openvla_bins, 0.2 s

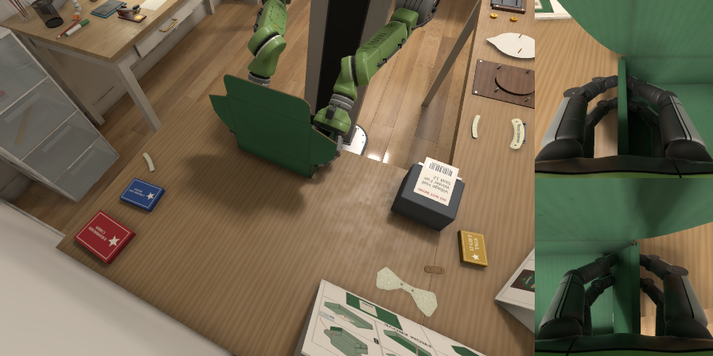R -63 -126 820, -25 79 56, -87 -43 23, 17, tips 19 -14 145, 18 19 145, -18 17 145, -18 -21 145. L 129 -45 750, -39 91 16, -85 -42 32, 3, tips 18 6 145, 18 -13 144, -18 -12 145, -18 7 143. Base. Camera 1463, -6 -52 -85

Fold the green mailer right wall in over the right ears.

127 127 128 125 132 126 2 128 130 127 128 126 126 128 126 127 128 131 127 128 128 128 128 128 128 0 128 128 128 128 128 128 128 128 128 128 128 128 128 128 128
